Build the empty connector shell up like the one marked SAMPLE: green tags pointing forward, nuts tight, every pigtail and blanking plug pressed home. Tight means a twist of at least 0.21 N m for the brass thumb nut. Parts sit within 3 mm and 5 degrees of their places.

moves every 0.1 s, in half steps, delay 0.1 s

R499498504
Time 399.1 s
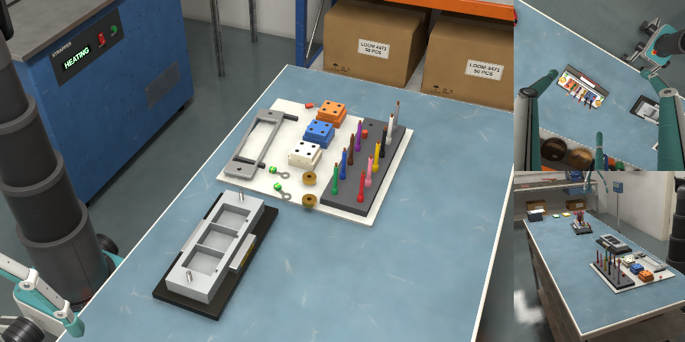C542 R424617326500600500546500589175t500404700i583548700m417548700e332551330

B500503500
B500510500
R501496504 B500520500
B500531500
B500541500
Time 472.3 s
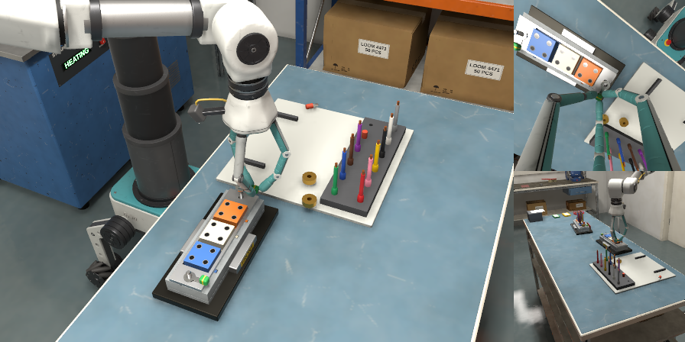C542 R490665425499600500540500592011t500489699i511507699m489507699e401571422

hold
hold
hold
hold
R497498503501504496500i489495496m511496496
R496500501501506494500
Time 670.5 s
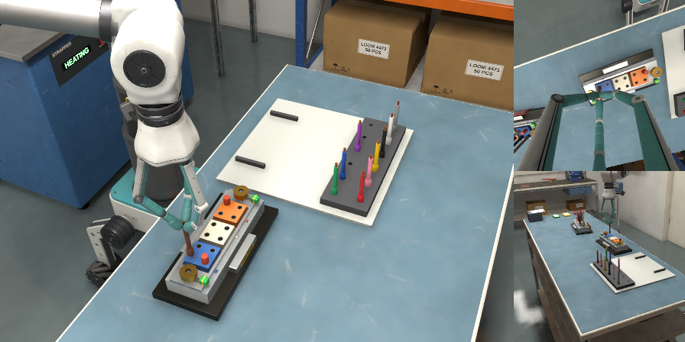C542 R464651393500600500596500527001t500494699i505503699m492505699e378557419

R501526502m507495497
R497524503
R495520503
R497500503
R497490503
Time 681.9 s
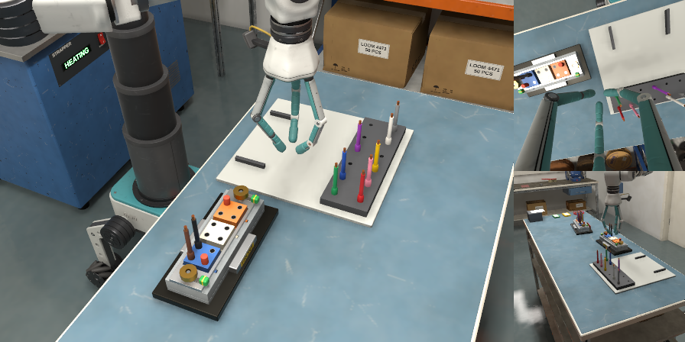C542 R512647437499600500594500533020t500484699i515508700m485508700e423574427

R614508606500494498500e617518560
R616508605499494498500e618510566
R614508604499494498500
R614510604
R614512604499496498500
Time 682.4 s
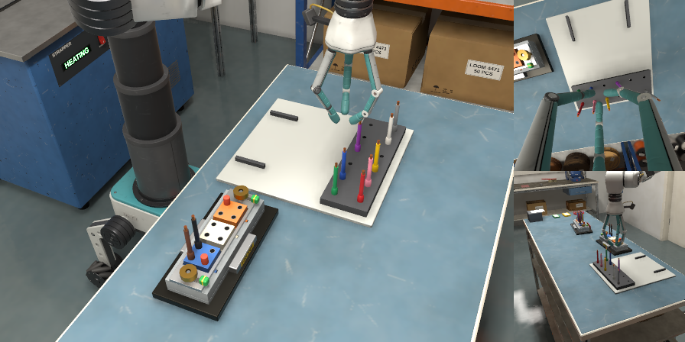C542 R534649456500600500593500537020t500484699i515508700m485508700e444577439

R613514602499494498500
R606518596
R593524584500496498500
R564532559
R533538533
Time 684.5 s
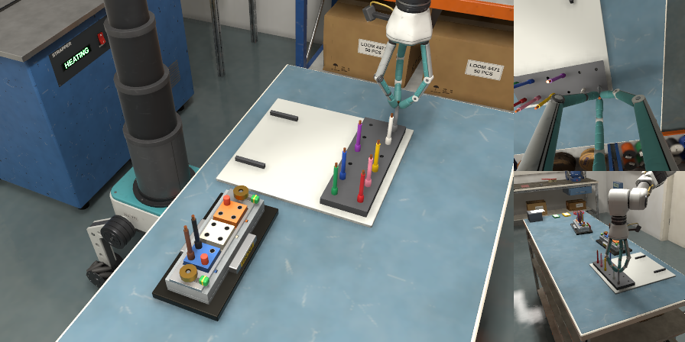C542 R562662481500600499592501540004t500492700i507504700m492505700e472578469

R499472504i497498498e502484490
R498440501
R493400496500498500500m505496498
R481376487500496500500
R456384460500496500500
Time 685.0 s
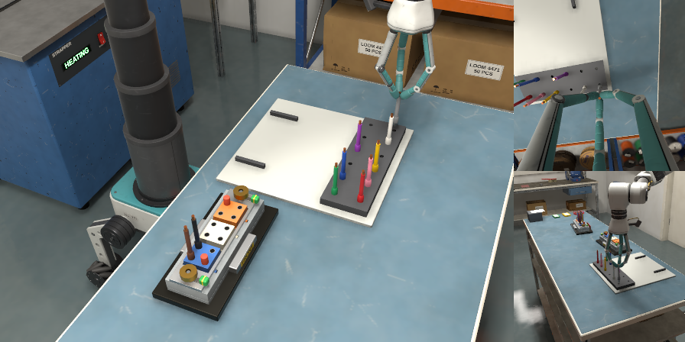C542 R562654481500600499591500540002t500493699i507504699m493504700e471575465

R427416435500494500500
R401454410501494502500e414494397
R387482396501492502500e396502396
R383496391501492502500e388502403
R381504390500492502500e381504413
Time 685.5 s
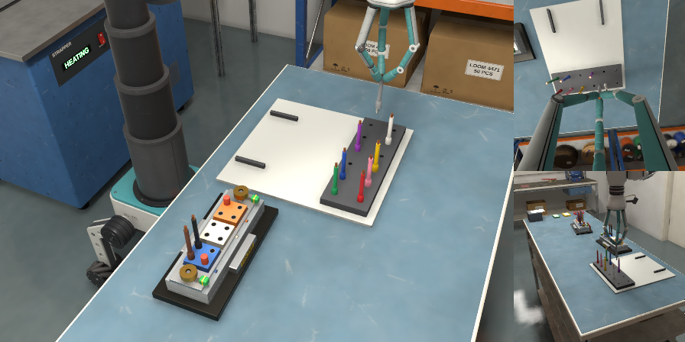C542 R545638464501600499589500545002t500493700i507504699m493504700e452572441

R380504392500492502500e379496421
R380504392500492502500
R380504392501492502500
R383502391502492500500
R383502391500494500500
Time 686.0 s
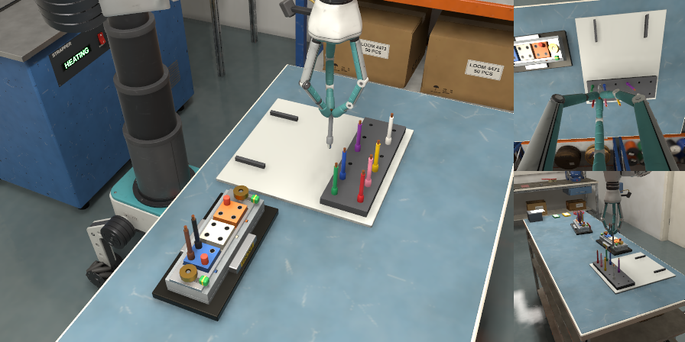C542 R522639442500600499587500550002t500493700i507504699m493504700e431571429

R381502390500494500500
R381502390500492502500
R381504390500492502500
R383502391500492502500e390456479
R382504393500492502500e395452484
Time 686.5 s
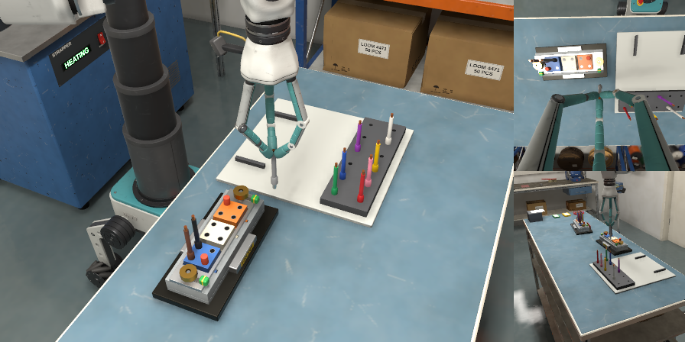C542 R496640418500600500584500554002t500493700i507504699m493504700e404565420

R389510399
R403520410500494500500
R433532438
R462540468
R485534492
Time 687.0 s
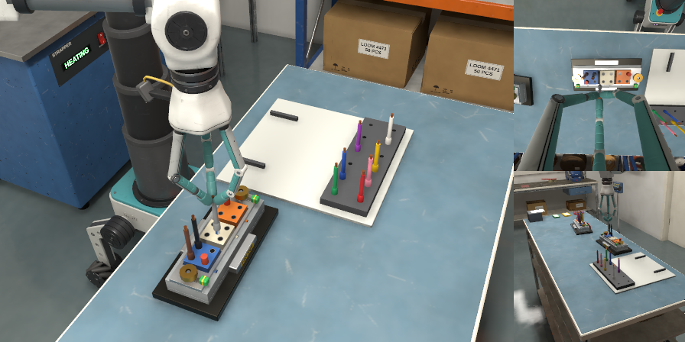C542 R474644397500600500581500558002t500493700i507504699m493504700e385557418

R498520501
hold
hold
hold
hold
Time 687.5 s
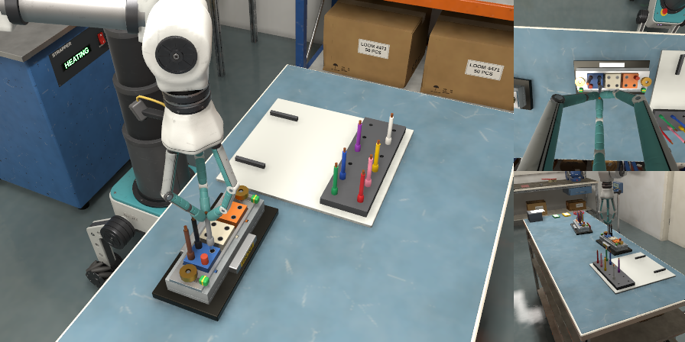C542 R472649396500600500581500558002t500493700i507504699m493504700e385558419

R500496500
R500496498
hold
R500498500
R500502502
R500508502
R499512504
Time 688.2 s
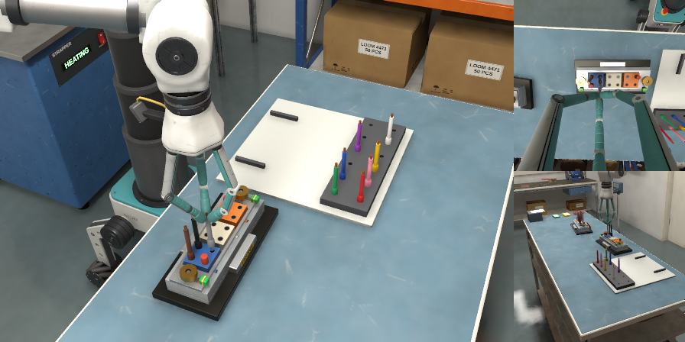C542 R473649395500600500581500558002t500493700i507504699m493504700e385559419

R499512504
hold
hold
hold
R497510503t500505498i495497498m506495497
R496518507t500507498i493496498m508494497
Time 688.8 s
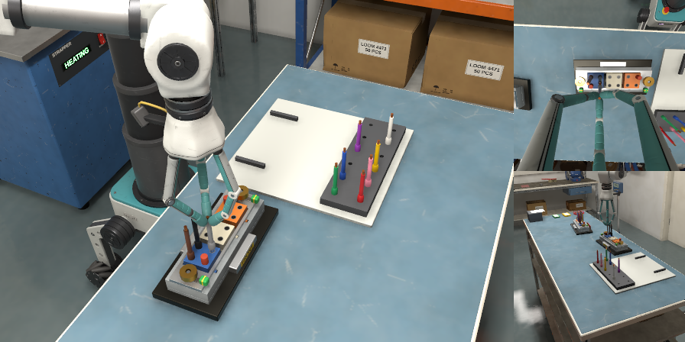C542 R473651395500600500581500558002t500493699i507504699m493504700e385560419

R496526507t500507498
R499528506m508494497
R497526505
hold
R497502503
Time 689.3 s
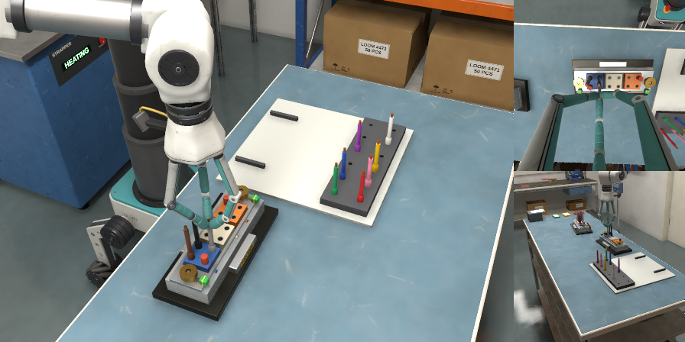C542 R473653395501600499581500558001t500494699i507504699m493504699e386561419

R497492503
R497490503
hold
Rt500505498
Rt500504498i495497498m506495497
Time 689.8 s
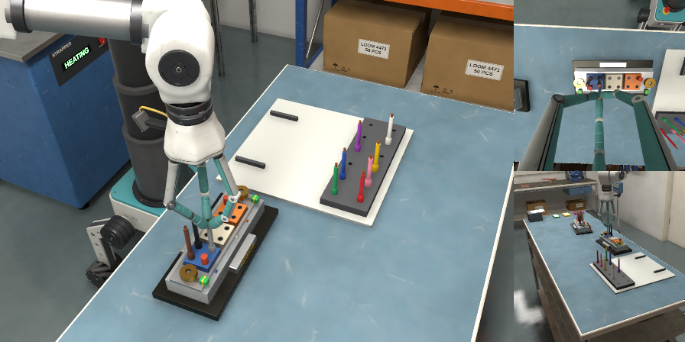C542 R473653395500600500581500558001t500494699i506504700m493504700e385560419

Rm507495497
Rm505496498
R499492504t500502499i498499499m502499499
R499488504t500499500i501500500m500501500
R499468504i501501500m499501500
R505452505t500498500i502501500m498501500
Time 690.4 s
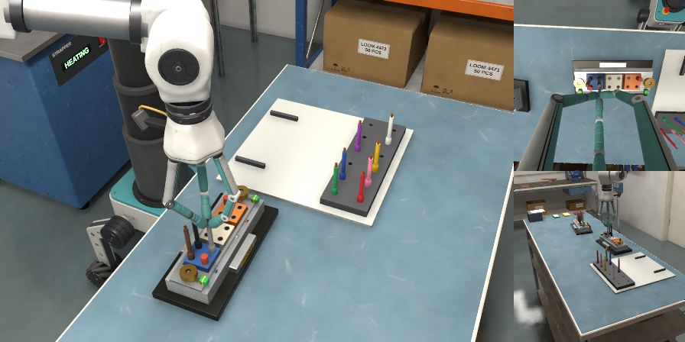C542 R473652396500600500581500558003t500493699i507504700m492504700e385560419

R528452519t500497500i502502500m498501500
R559466535t500492500i506504500m494503500
R596486554t500493500
R622498567500502500500i504502500
R636508576e624540516
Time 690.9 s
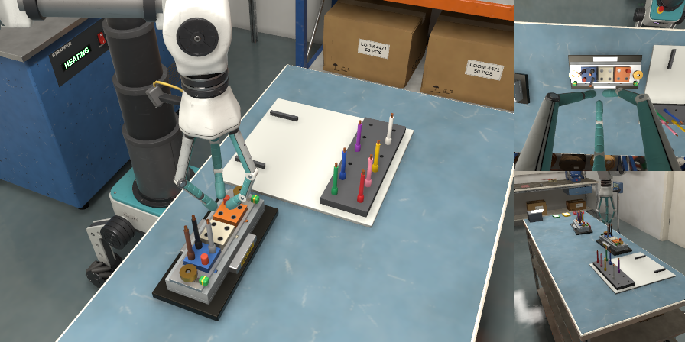C542 R481645400500600500581500558017t500485699i513507700m487507700e391561419

R639512579
R639514579498502500500
R640516577
R640520577498502500500
R636524576
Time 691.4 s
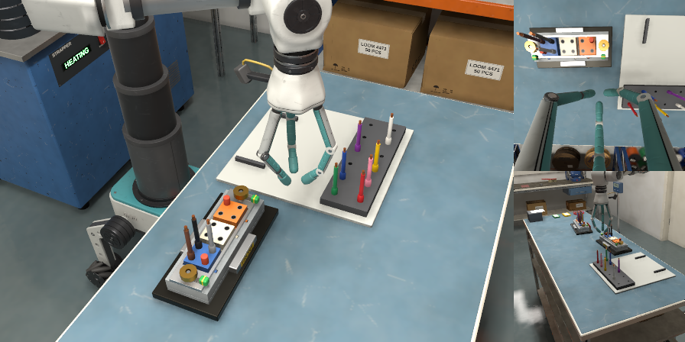C542 R510648415500600500582500557020t500484699i514508700m486508700e419569424

R625526572498502500500
R608530562499502498500
R574536543
R539540524
R512532509
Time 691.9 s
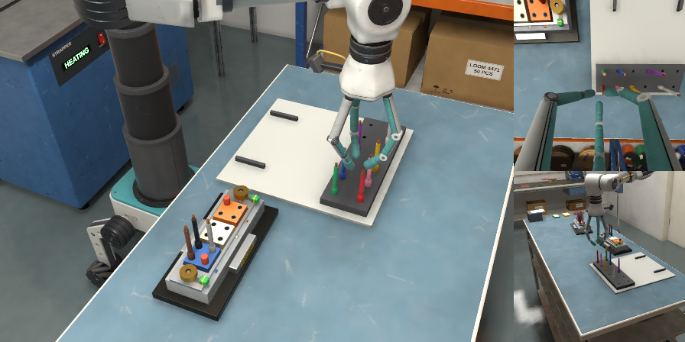C542 R537656430500600500583500556020t500484699i514508700m486508700e446575439

R499518504
R498506501
hold
hold
R497508503500502500500t500502501i497499500m503498500
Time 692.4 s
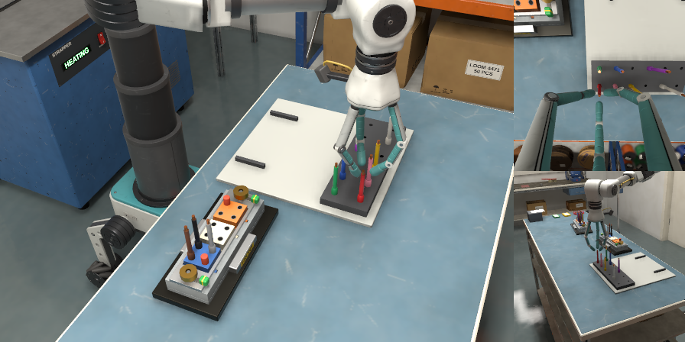C542 R538659430500600500583500556020t500484699i514508700m486508700e446576439

R497516503t500504501i495497500m505497500
R497516503t500505500m505497500
Rt500507500i495497500m505497500
Rt500506500i495497500m505497500
Rt500506500i495497500m505497500
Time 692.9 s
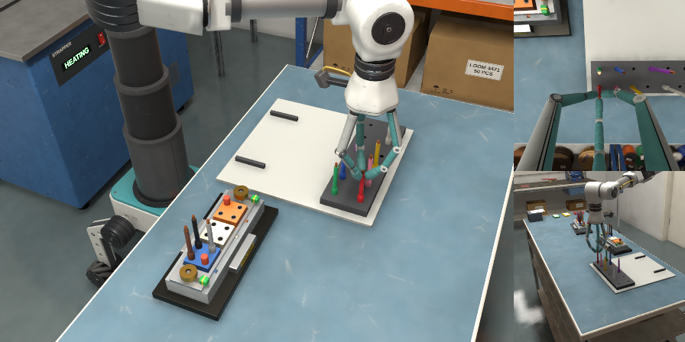C542 R538662430500600500583500555005t500491700i508505700m492504700e446577440

Rt500504498i496498498m505497498
R499494504i495497497m505497497
R499474504
R494448501
R471426491m504498498e472470464
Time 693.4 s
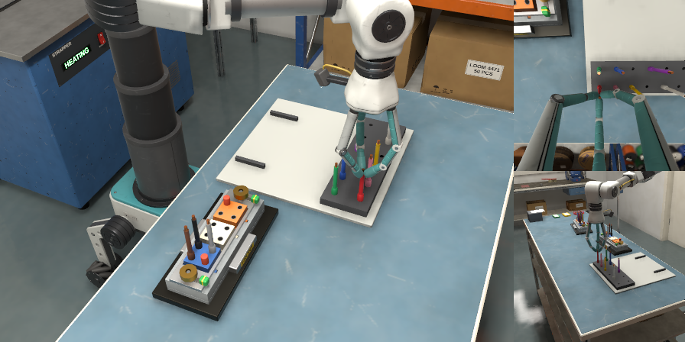C542 R538660430500600500583500555003t500492699i507504699m493503700e446577440

R441422479
R403434466501498502500
R375448457
R356464450501498502500
R352472447500498500500
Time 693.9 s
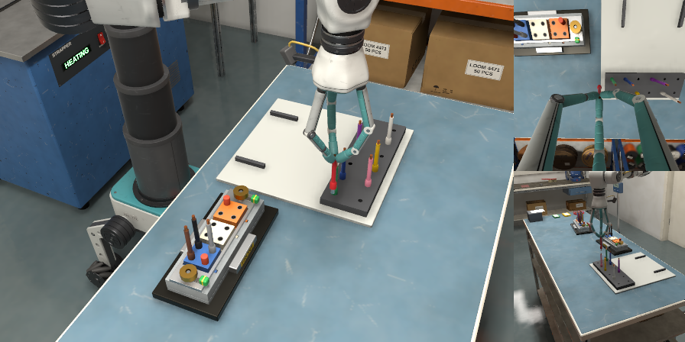C542 R521647424500600500583500556002t500493699i507504699m494503699e432572429

R350480447
R350482447502496500500
R350486447
R352490447e361444480
R365498453500498502500e377444488
